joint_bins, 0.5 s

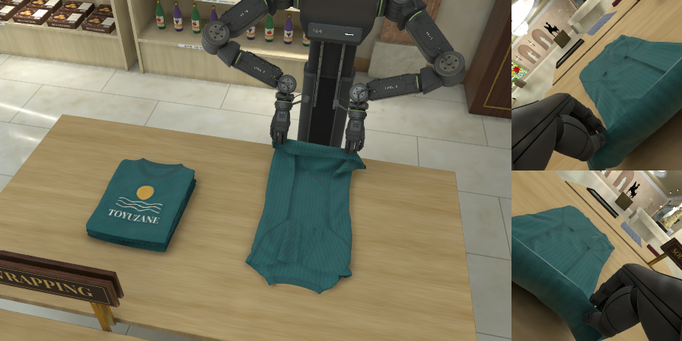R joints 74 43 -114 120 18 -69 101, 450 -124 917, 3 0 -100, 100 2 3, 2, tips 12 27 104, 18 41 105, 3 41 107, -11 39 103, -24 40 92. L joints 72 40 -113 120 18 -74 104, 443 109 914, 4 0 -100, -100 -3 -4, 0, tips 13 -38 101, 18 -48 106, 4 -46 105, -10 -40 102, -24 -42 92. Torso joints 835. Base. Camera 1723 15 2055, -69 -13 -71, -20 98 1

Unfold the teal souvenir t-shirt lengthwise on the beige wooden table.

110 125 122 123 104 127 140 1 128 128 128 128 128 128 128 128 128 128 128 128 128 128 128 113 123 118 122 106 127 142 0 128 128 128 128 128 128 128 128 128 128 128 128 128 128 128 128 128 128 128
